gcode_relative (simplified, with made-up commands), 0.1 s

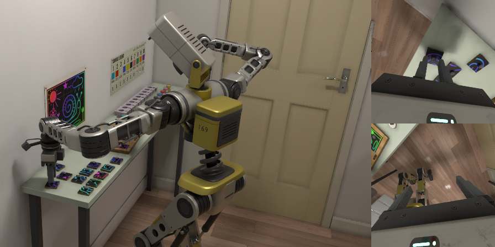R 269 -300 257, 0 0 -100, 0 -100 0, 110. L 305 489 40, 0 0 -100, 70 -71 0, 26. Base. Camera -942 1292 904, 57 -72 -39, -76 -65 9

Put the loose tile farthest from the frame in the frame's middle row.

T2 G91 G1 X-0.1 Y0.1 Z-3.7
